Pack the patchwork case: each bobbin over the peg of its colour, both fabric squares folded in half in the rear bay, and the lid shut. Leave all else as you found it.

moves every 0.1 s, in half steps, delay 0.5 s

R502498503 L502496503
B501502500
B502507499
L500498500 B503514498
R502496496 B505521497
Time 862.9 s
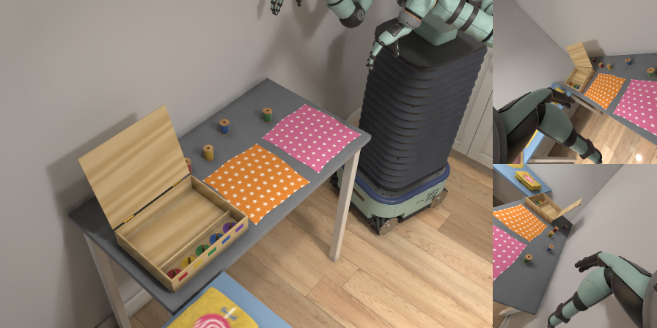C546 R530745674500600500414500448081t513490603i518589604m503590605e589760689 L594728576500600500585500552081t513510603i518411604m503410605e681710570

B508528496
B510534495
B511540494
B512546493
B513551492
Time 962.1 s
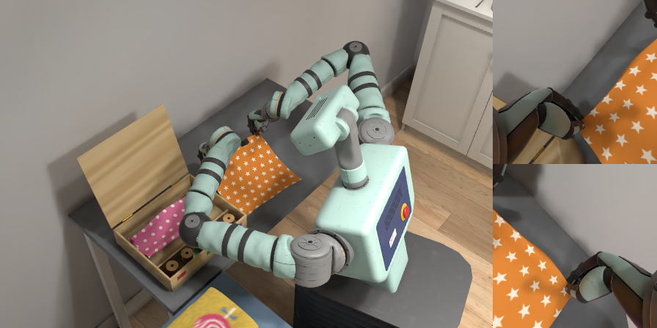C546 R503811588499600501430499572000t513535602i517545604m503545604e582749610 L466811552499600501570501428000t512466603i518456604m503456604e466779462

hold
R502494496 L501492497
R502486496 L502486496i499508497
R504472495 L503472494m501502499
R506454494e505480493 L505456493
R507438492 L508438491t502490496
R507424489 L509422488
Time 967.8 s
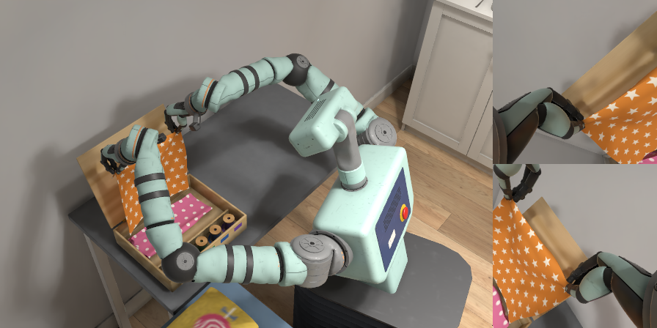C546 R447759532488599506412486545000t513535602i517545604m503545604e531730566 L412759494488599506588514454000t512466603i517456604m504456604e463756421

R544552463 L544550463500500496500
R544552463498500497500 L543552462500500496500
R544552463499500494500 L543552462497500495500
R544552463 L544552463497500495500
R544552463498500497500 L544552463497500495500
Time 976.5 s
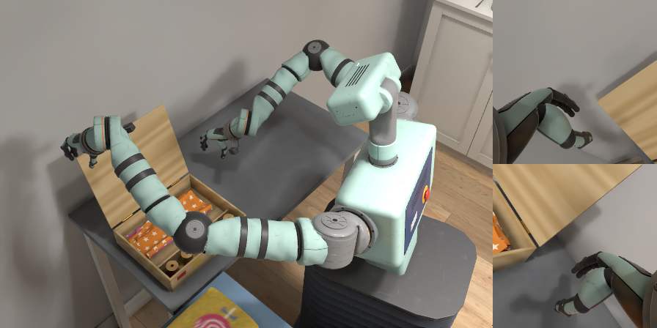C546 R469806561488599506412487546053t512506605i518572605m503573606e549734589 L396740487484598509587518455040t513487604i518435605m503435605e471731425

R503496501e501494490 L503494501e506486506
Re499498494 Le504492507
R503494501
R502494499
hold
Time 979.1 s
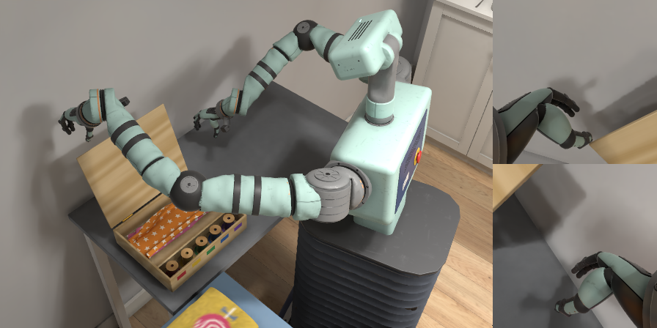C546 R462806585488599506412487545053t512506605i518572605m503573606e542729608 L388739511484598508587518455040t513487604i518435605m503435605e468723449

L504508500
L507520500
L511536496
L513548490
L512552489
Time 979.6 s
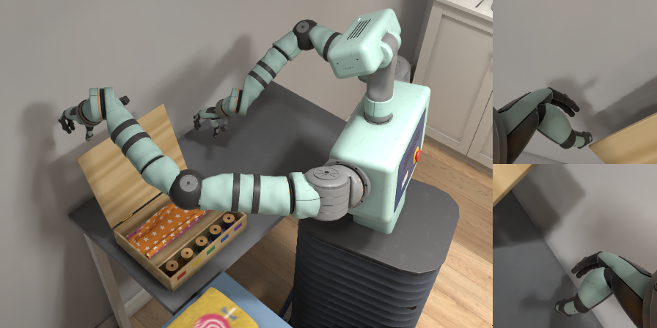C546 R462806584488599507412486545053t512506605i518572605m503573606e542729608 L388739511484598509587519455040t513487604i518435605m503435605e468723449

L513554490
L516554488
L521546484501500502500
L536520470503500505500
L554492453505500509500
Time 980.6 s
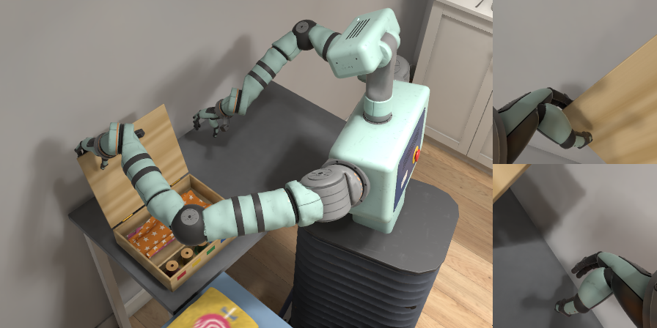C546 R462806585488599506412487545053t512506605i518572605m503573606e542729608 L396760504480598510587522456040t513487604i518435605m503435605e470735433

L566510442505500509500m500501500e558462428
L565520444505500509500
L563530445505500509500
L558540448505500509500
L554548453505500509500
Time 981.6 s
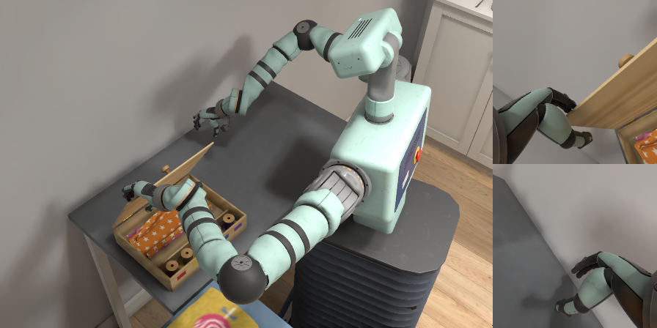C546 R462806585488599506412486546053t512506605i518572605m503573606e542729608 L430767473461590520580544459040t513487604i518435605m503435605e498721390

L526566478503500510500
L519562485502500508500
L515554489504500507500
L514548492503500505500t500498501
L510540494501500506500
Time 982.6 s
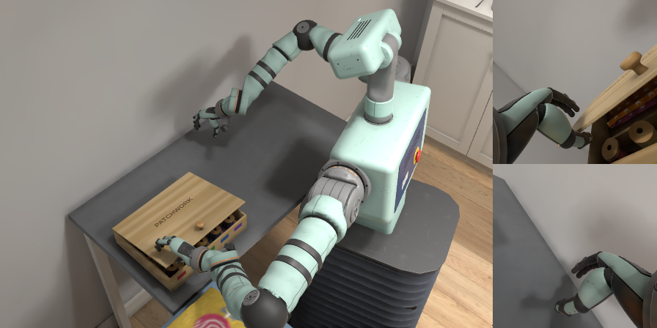C546 R462806585488599506412486545053t512506605i518572605m503573606e542729608 L446802459447580527571560463040t512487605i518435605m503435605e508737382

L517464486492500486500t500500499
L508446493488500479500
L503434498487500473500t500501500
L503432501486500471500t500501500
L503440501486500476500
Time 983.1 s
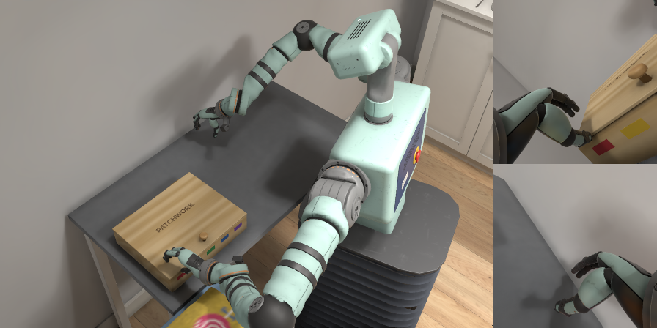C546 R462806585488599506412486545053t512506605i518572605m503573606e542729608 L451806454446580528571560463039t513486605i518435605m503435605e512740381

L503454501490500483500
L503470498494500490500
L503484498497500495500
hold
hold
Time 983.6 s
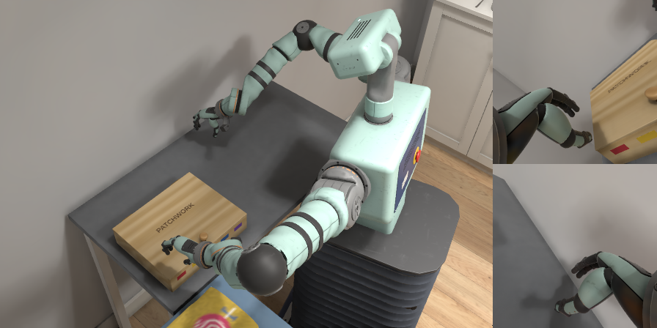C546 R462806585488599506412487546053t512506605i518572605m503573606e542729608 L453792453466592518582539458039t513486604i518435605m503435605e507708388

hold
hold
hold
hold
hold
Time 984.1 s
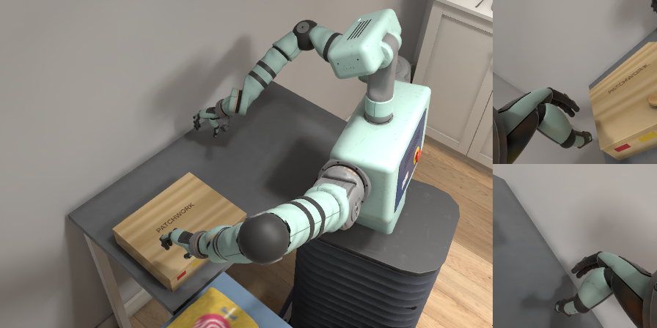C546 R462806585488599506412486545053t512506605i518572605m503573606e542729608 L454787452473595514585531456039t513487604i518435605m503435605e508695395

hold
hold
hold
hold
hold
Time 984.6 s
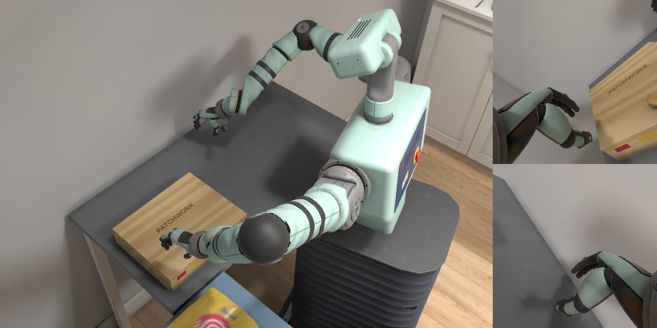C546 R462806585488599506412486546053t512506605i518572605m503573606e542729608 L454787453473595514585531456039t513487604i518435605m503435605e507695395

hold
hold
hold
hold
hold
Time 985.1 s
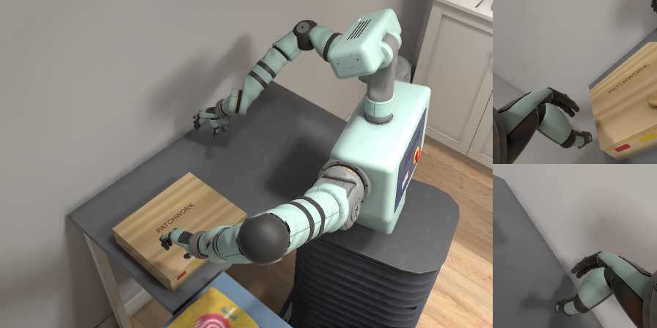C546 R462806585488599506412486546053t512506605i518572605m503573606e542729608 L453787452473595514585531456039t513487604i518435605m503435605e507695395

done
